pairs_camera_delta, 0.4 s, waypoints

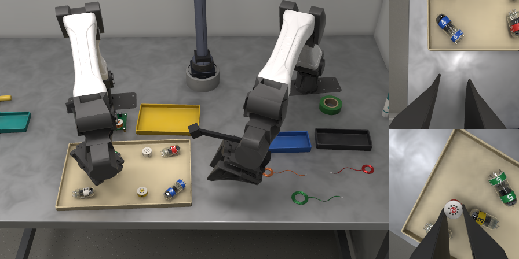R -265 79 1208, -20 57 80, 73 -46 50, 24. L 41 95 1153, -36 63 69, 17 -68 71, 39. Camera 955, -2 -71 -70

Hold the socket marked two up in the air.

R: position x=+71 y=-11 z=+1 rotation rx=-5.1 ry=+28.1 rz=+22.8 grip=-10 | L: position x=+0 y=+0 z=+1 rotation rx=+0.1 ry=+0.1 rz=+0.0
